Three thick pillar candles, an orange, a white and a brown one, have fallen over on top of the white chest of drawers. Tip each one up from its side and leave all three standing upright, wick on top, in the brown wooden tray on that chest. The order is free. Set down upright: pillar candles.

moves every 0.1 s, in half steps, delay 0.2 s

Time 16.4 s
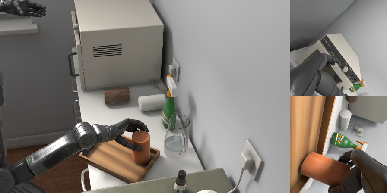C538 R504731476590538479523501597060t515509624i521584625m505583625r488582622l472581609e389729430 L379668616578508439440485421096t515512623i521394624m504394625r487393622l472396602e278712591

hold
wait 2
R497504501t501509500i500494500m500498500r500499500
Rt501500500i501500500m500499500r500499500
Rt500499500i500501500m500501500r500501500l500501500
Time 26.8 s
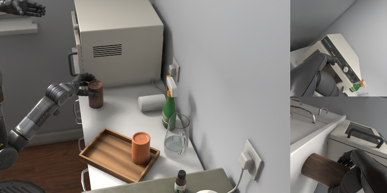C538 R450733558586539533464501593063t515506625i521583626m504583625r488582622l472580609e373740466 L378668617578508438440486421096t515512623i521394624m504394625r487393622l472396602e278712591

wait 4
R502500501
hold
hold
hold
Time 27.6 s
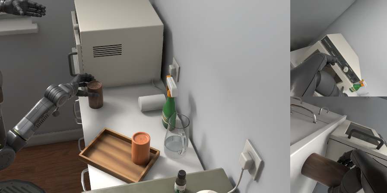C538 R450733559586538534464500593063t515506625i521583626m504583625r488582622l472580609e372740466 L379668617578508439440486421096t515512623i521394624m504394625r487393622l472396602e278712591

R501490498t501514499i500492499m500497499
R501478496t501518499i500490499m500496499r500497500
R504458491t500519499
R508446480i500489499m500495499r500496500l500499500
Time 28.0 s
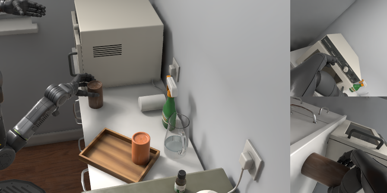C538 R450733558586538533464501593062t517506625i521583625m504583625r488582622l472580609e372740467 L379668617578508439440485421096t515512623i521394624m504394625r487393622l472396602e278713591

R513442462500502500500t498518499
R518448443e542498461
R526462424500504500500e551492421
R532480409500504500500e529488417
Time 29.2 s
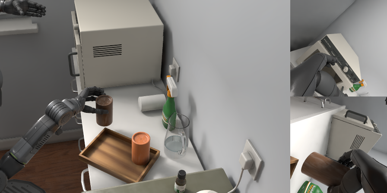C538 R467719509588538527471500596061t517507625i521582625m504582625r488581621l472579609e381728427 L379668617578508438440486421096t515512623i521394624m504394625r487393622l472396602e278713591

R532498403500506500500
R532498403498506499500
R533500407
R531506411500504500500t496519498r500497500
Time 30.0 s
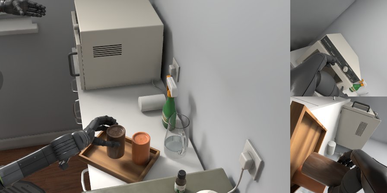C538 R481721470590538522476500597061t515507625i521582625m504582625r488581622l472579609e374715411 L379668616578508439440486421096t515512623i521394624m504394625r487393622l472396602e278713591

hold
R500500500
hold
hold
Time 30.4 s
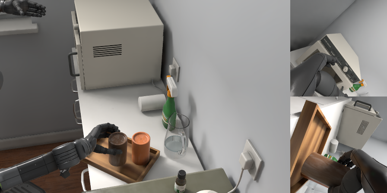C538 R482724467590538522477500597061t515507625i521582625m504582625r488581622l472579609e374715411 L379668616578508439440486421096t515512623i521394624m504394625r487393622l472396602e278713591

hold
hold
R499494504t499519499m500496500
R498494506
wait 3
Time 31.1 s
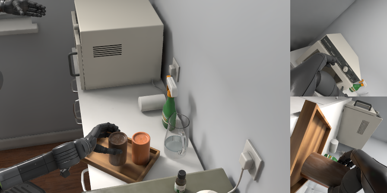C538 R482723467590538522477500597061t516507625i521582625m504582625r488581622l472579609e374715411 L379668616578508439440486421096t515512623i521394624m504394625r487393622l472396602e278713591

R499504504
R499512504
R501524503
R501530503
R500530504
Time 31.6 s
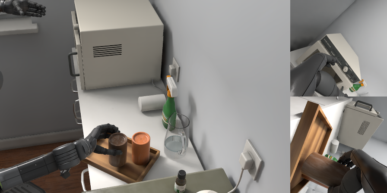C538 R482726467590538522476500597061t516507625i521582625m504582625r488581622l472579609e373716412 L379668616578508439440486421096t515512623i521394624m504394625r487393622l472396602e278713591

R500526504
R499516502
R499508502
hold
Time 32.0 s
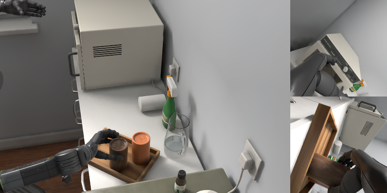C538 R482732468590538522477500597061t515507625i521582625m504582625r488581622l472579609e372718415 L379668616578508439440486421096t515512623i521394624m504394625r487393622l472396602e278713591

hold
R502504501t502519499
hold
R502506501t502514499i500492499m500497499r500497500
Rt500505500i500497500m500499500r500499500
Rt500499500i500501500m500501500r500501500l500501500
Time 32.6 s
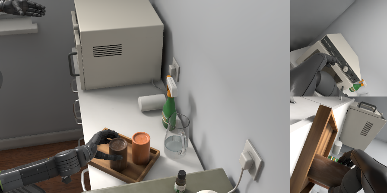C538 R482733468590538522477500597061t514506624i520582625m503583625r488582622l472579609e372719415 L379668616578508439440486421096t515512623i521394624m504394625r487393622l472396602e278713591

Rt500499500i500501500m500501500r500501500l500502500
Rt500499500i500502500m500502500r500502500l500503500
Rt501498500i500502500m500502500r500502500l500503500
R502500501t501495500i500507500m500507500r500507500l500507500
Rt501490500i500513500m500512500r500514500l500514498
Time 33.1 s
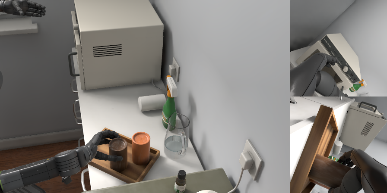C538 R482733468590538522477500597066t513504624i520585625m503585625r487584622l472581609e372719415 L379668616578508439440486421096t515512623i521394624m504394625r487393622l472396602e278713591

Rm501511500r500513500l500515496
Rt501496500i501506500
hold
Rm500501500
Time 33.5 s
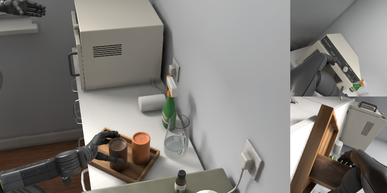C538 R482733467590538522477500597088t514494624i520598625m504597625r487598622l472596606e373719415 L379668616578508439440486421096t515512623i521394624m504394625r487393622l472396602e278713591

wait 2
R499496502
R497490501
R494478500
R487462499
R483450500
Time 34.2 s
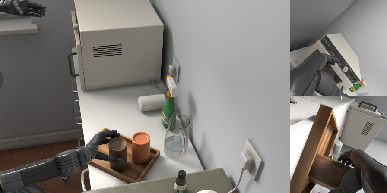C538 R482733467590538522477500597089t515495624i521598625m504598625r487599622l472597606e372718415 L379668616578508439440486421096t515512623i521394624m504394625r487393622l472396602e278713591

R487444510499500504500
R495446524498500510500
R510458545500500517500
R523474565500498522500
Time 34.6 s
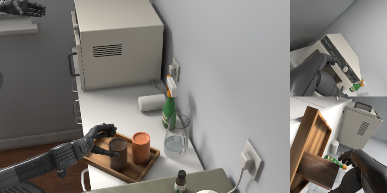C538 R479723468589539521477500597089t515495624i521598625m504598625r487599622l472597606e372714411 L379668616578508439440486421096t515512623i521394624m504394625r487393622l472396602e278713591

R535488581499498525500
R542494590500498528500
R544496595501498530500
R545498593501498530500
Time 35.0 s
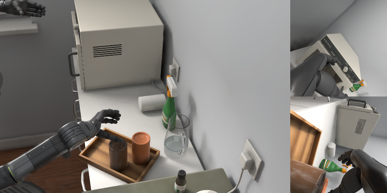C538 R484718482581555522476497597089t515495624i521598625m504598625r487599622l472597606e396707407 L379668616578508439440486421096t515512623i521394624m504394625r487393622l472396602e278713591

R545498593499498530500
R542500594500498528500e613456545
R543504592499498523500e602452547
R543508592502498518500e593452554
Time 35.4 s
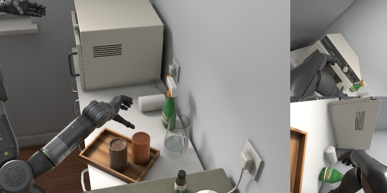C538 R494718502566571523476492597089t515495624i521598625m504598625r487599622l472597606e422700416 L379668616578508439440486421096t515512623i521394624m504394625r487393622l472396602e278712591

R544514591501498513500
R542518588501500509500
R541520581501500507500
R538518573502500505500e538512578
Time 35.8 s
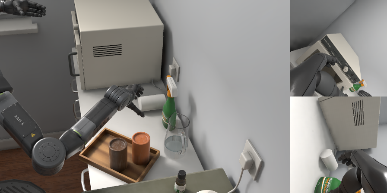C538 R502721520557579523476489596089t515495624i521598625m504598625r487599622l472597606e437692425 L379668617579508439440485421096t515512623i521394624m504394625r487393622l472396602e278713591

R538518578502500505500e527540595
R539522585501498507500
R538520584501498507500
R531516579502498505500
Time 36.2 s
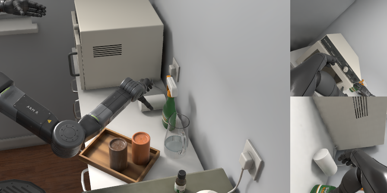C538 R513726538552582522478488597089t515495624i521598625m504598625r487599622l472597606e448694448 L379668617578508439440485421096t515512623i521394624m504394625r487393622l472396602e278713591

R522512563
R513508544502498501500
R506502524502498501500
hold
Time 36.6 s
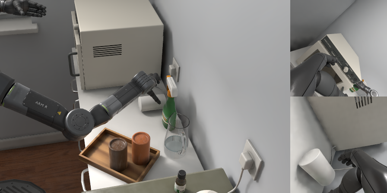C538 R520730552549584523477487597089t515495624i521598625m504598625r487599622l472597606e450697465 L379668617579508439440485421096t515512623i521394624m504394625r487393622l472396602e278712591

hold
hold
hold
hold
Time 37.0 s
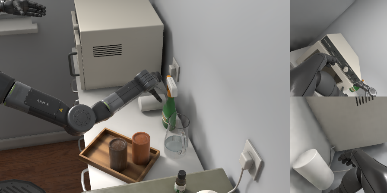C538 R521731554549584523477487596089t515495624i521598625m504598625r487599622l472597606e450697467 L379668617578508439440485421096t515512623i521394624m504394625r487393622l472396602e278712591

hold
R494496498
hold
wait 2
R497508501
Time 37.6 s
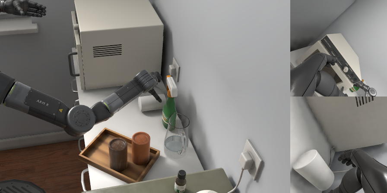C538 R520731554549584524477486596089t515495624i521598625m504598625r487599622l472597606e450697466 L379668617578508439440485421096t515512623i521394624m504394625r487393622l472396602e278712591

R499520502
R501536503
R503548503500502500500
R502550505
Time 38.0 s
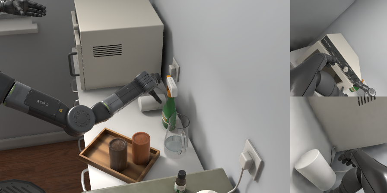C538 R521733554548584524477486596089t515495624i521598625m504598625r487599622l472597606e449698467 L379668617578508439440485421096t515512623i521394624m504394625r487393622l472396602e278712591

R503544503t500503500i500498500m500497500r500498500l500499500
R501530503501500498500t500504501m500499500r500497500
R500516500t500508501i500496500m500498500l500501500
R498506499t500501500i499500500
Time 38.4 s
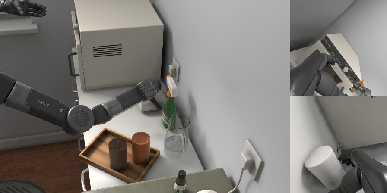C538 R522745555548584523478486597085t515497624i521597626m504597625r487598622l473595607e447701472 L379668617578508439440485421096t515512623i521394624m504394625r487393622l472396602e278712591

Rt500503500i500499500m500498500
Rt500497499i500501500m500499500
Rt500500499i500498500m500497500r500498500l500499500
Rt500502500i500496500m500495500r500496500l500498501
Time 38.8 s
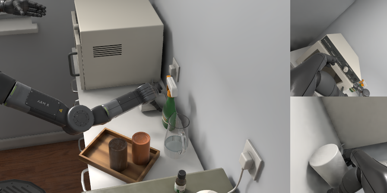C538 R522747555549584523478486596081t515500625i521595626m504595625r487596622l473597606e447702473 L379668617578508439440485421096t515512623i521394624m504394625r487393622l472396602e278712591

Rt500505500m500495500r500496500
Rt500505500i500496500m500495500r500496500l500495502
Rt500504500i500496500m500495500r500496500l500497501
Rt500504500i500496500m500495500r500495500l500497501
Rt500504500i500496500m500495500r500495500l500494501
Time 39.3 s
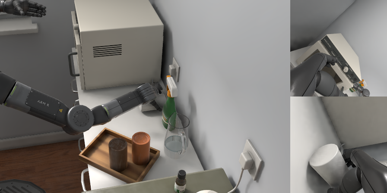C538 R522747555549584523478486596071t515504625i521591626m504590625r488592622l472594607e447702473 L379668617578508439440485421096t515512623i521394624m504394625r487393622l472396602e278712591

Rt500499500i500496500m500495500r500495500l500492501
Ri500496500m500501500r500495500
Ri500495500m500501500r500495500l500495500
Ri500495500r500495500l500495500
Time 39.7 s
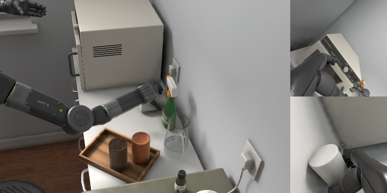C538 R522747555549584523478486596065t515506624i521586625m504585625r488585622l473586609e447702473 L379668617578508439440485421096t515512623i521394624m504394625r487393622l472396602e278712591

Rt500504500i500499500m500498500r500497500l500499500
Rt500510500i500498500m500497500r500499500
Rt500511500m500497500
Ri500496500m500497500l500499500
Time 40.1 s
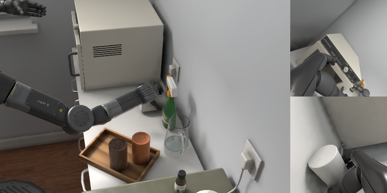C538 R522747555549584523478486596065t516504624i521583626m504586625r487581622l472580609e447702473 L379668617578508439440485421096t515512623i521394624m504394625r487393622l472396602e278712591

Ri500495500m500496500
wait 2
R494490498
R491482496500498500500
R484468496500494500500
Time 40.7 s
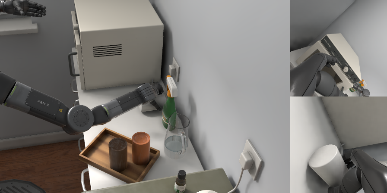C538 R522747555549584523477486596062t516506625i521583626m504584626r487582622l472580609e447702472 L379668617578508439440485421096t515512623i521394624m504394625r487393622l472396602e278713591

R474458494499492497500
R465450490499492493500
R457450489499492491500
R451456487501494486500t498510500m500498500
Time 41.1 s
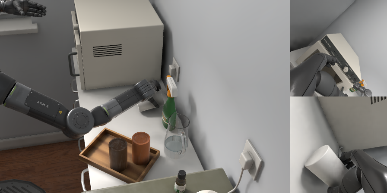C538 R517740554550583525472488595062t517506625i521583626m504583626r487582622l472580609e448701465 L379668617578508438440485421096t515512623i521394624m504394625r487393622l472396602e278713591

R449466486502496479500
R447476487502496473500e485502436
R446484489504496469500e480506442
R446494489504498467500e477508445
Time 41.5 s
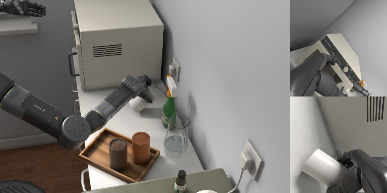C538 R508732551561575528468492594062t516506625i521583626m504583626r487582622l472580609e446699451 L379668617578508438440485421096t515512623i521394624m504394625r487393622l472396602e278713591

R451498489506498468500
R454504490506498468500
R458508492506498468500
R464510492506500470500
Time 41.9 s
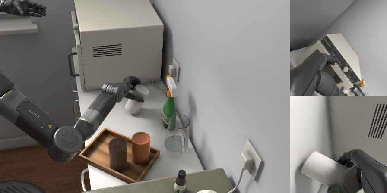C538 R499732549575559531465496593062t516506625i521583626m504583626r487583622l472580609e442701443 L379668617578508438440485421096t515512623i521394624m504394625r487393622l472396602e278712591

R471510493505500476500
R479508494503500482500
R486504497503500488500
hold
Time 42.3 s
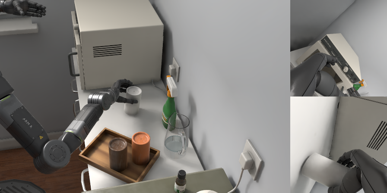C538 R492733548585540534464499593062t515506625i521583626m504583626r487583622l472580609e429714439 L379668617578508438440485421096t515512623i521394624m504394625r487393622l472396602e278713591

R496498499
R498498499498500499500
hold
Rt499512499i500494499m500498499
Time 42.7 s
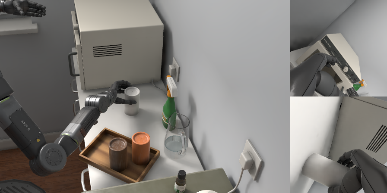C538 R491734547586537534464500593062t515506625i521583626m504583626r487583622l472580609e428715439 L379668617578508438440485421096t515512623i521394624m504394625r487393622l472396602e278712591

R498488499t500518499i500491499m500496499r500497500e495506502
R497476497t500519499e493506501
R494458493i500490499m500495499l500499500e497502497
R491446486t498519498e501490486
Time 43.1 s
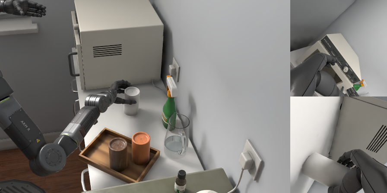C538 R491732547586538534464500593061t516507625i521583625m504583625r487583622l472580609e427716439 L379668617578508438440485421096t515512623i521394624m504394625r487393622l472396602e278712591

R485444468500498500500t498518498e504474463
R477446450500496500500e500462442
R469460432500494500500e486454421
R463474419500494500500e473446412
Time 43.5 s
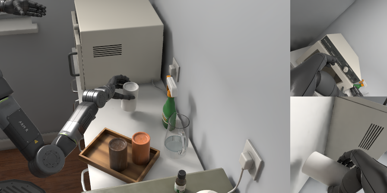C538 R489723542586538535463500593061t516508624i521583625m504583625r487583622l472580609e427713435 L379668617578508438440485421096t515512623i521394624m504394625r487393622l472396602e278712591

R460486411500494500500e461436403
R459494408501494498500e455428407
R460498411501494498500e448426415
R463498414500494500500e448420425
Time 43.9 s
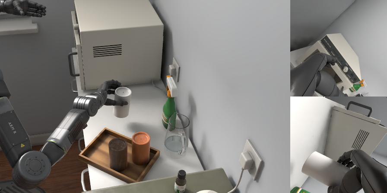C538 R481719523584538539458499591061t516508624i521583625m504583625r487583622l472580609e420698412 L379668616578508438440486421096t515512623i521394624m504394625r487393622l472396602e278713591

R472496431500496500500e462422444
R480500447498498499500t497518498r501496499e472440463
R485502455498498499500e460480476
R487502456e434528482
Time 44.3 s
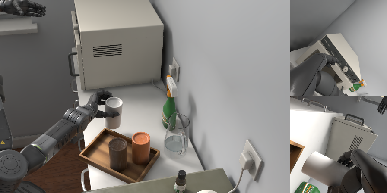C538 R474719509582538543454499589061t516507624i521583625m504583625r488583622l472580609e412684401 L379668616578508439440486421096t515512623i521394624m504394625r487393622l472396602e278712591

R482506452501498498500e408568493
R479512451501496498500e396586506
R481514462e417570514
R487514478e449544514
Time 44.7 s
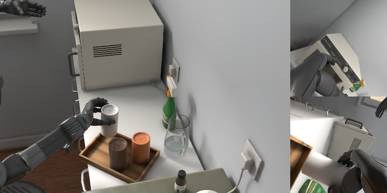C538 R471720499582538544453500588061t516507624i521583625m504583625r488582621l472580609e399688397 L379668616578508438440485421096t515512623i521394624m504394625r487393622l472396602e278713591

R495508491
R498502499 L500502504
hold
hold
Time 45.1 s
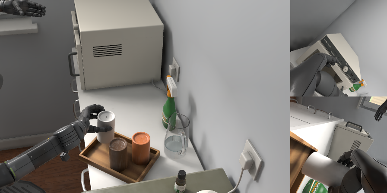C538 R469723494581537545452500588061t516507624i521583625m504583625r488582621l472580609e386699400 L379668616578508439440486421096t515512623i521394624m504394625r487393622l472396602e278713591

hold
hold
R499498502
R501500503
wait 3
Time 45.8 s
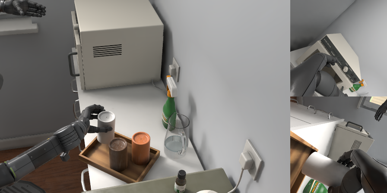C538 R469723494581538545452500588061t516507624i521583625m504583625r488582621l472580609e387699400 L379668616578508439440486421096t515512623i521394624m504394625r487393622l472396602e278713591

R499502502e495512507
R502512501e490524513
R504522501e487536523
R506530502
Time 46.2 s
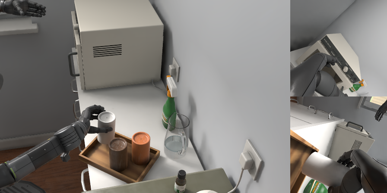C538 R469725494581538545452500588061t516507624i521583625m504583625r488582621l472580609e386702401 L379668616578508439440486421096t515512623i521394624m504394625r487393622l472396602e278713591

R504530501
R502526501
R499518502
R499508502
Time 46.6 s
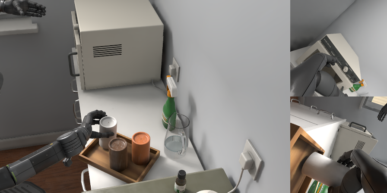C538 R470732494581538545452500588061t516507624i521583625m504583625r488582621l472580609e384707405 L379668616578508439440486421096t515512623i521394624m504394625r487393622l472396602e278712591

hold
hold
hold
R504504501t500514500i499493500m501496500r500497500
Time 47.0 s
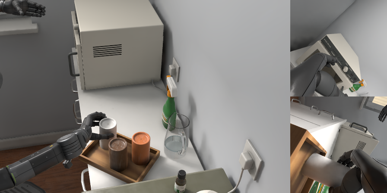C538 R470733494581537545452500588061t514507624i521583625m504583625r488583621l472580609e383708406 L379668616578508439440486421096t515512623i521394624m504394625r487393622l472396602e278712591

Rt500505500i500498500m500499500r500499500
Rt500499500i500501500m500501500r500501500l500501500
Rt500499500i501501500m500501500r500501500l500502500
Rt500499500i501502500m500502500r500502500l500503500
Rt500498500i500502500m500502500r500502500l500503500
Rt501495500i500506500m500506500r500506500l500507500
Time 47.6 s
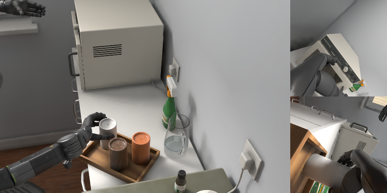C538 R470733494581537545452500588066t513505624i521585625m504585625r488585621l472582609e383708406 L379668616578508439440486421096t515512623i521394624m504394625r487393622l472396602e278713591

Rt501491500i500511500m500510500r500511500l500512498
Rt501492500i500511500m500511500r500511500l501512497
Rr500508500l500509497
Rl500505498
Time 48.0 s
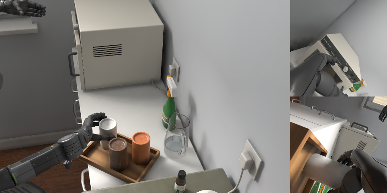C538 R470733494581538545452500588081t514498624i521594625m504593625r488593621l472592608e383708406 L379668616578508439440486421096t515512623i521394624m504394625r487393622l472396602e278713591

hold
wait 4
R499496502
R497490501
R494480500
